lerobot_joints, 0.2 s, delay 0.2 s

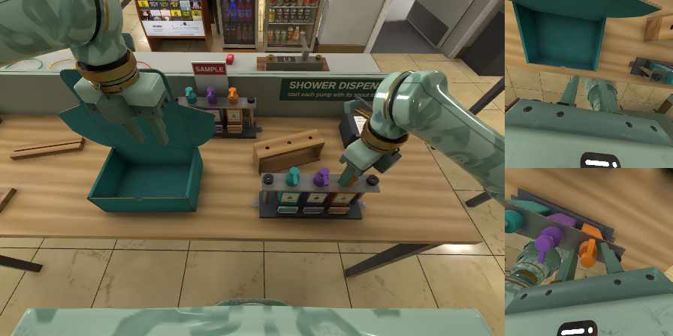R joints 54 47 -48 123 125 -142 -97, 401 -226 951, 1 1 -100, 57 -82 0, 44. L joints 99 48 -80 118 139 -123 -71, 416 192 1060, 0 0 -100, -9 -100 0, 36. Torso joints 329. Base. Head 0 55. Camera 142 0 1354, 57 0 -82, 0 -100 0
{"right_j1.pos": 54.4, "right_j2.pos": 47.1, "right_j3.pos": -48.1, "right_j4.pos": 123.4, "right_j5.pos": 125.1, "right_j6.pos": -142.4, "right_j7.pos": -97.0, "right_grip.pos": 40, "left_j1.pos": 98.5, "left_j2.pos": 47.6, "left_j3.pos": -79.7, "left_j4.pos": 118.4, "left_j5.pos": 138.8, "left_j6.pos": -123.2, "left_j7.pos": -71.0, "left_grip.pos": 33, "t1.pos": 328.6, "forward.pos": 0.0, "left.pos": 0.0, "turn_left.pos": 0.0, "pan.pos": 0.1, "tilt.pos": 55.1}

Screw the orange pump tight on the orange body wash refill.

{"right_j1.pos": 52.7, "right_j2.pos": 46.5, "right_j3.pos": -47.0, "right_j4.pos": 123.1, "right_j5.pos": 124.5, "right_j6.pos": -143.2, "right_j7.pos": -103.2, "right_grip.pos": 0, "left_j1.pos": 98.5, "left_j2.pos": 47.5, "left_j3.pos": -79.7, "left_j4.pos": 118.4, "left_j5.pos": 138.8, "left_j6.pos": -123.2, "left_j7.pos": -71.0, "left_grip.pos": 33, "t1.pos": 328.6, "forward.pos": 0.0, "left.pos": -0.1, "turn_left.pos": 0.0, "pan.pos": 0.1, "tilt.pos": 55.1}
